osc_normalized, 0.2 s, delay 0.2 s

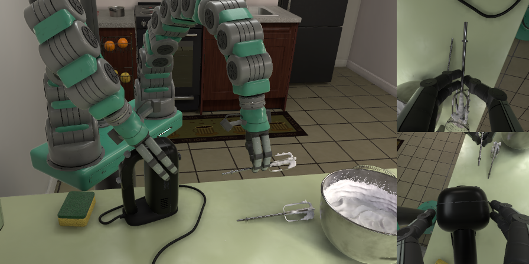R 478 -328 149, 29 46 -84, 84 -54 0, 102, tips 0 -60 146, 12 58 147, -12 59 147. L 661 -168 113, 24 -9 -97, -69 69 -23, 0, tips 0 8 146, 12 -9 147, -12 -9 147. Camera 925 -913 612, -45 76 -47, 85 52 3

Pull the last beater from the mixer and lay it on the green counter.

[-0.010, -0.018, 0.166, 0.000, 0.000, 0.000, -0.66, 0.000, 0.000, 0.000, 0.000, 0.000, 0.000, 0.000, 0.000, 0.000, 0.003, 0.002, -0.184, 0.050, 0.040, -0.024, 1.00, 0.000, 0.000, 0.000, 0.000, 0.000, 0.000, 0.000, 0.000, 0.000]
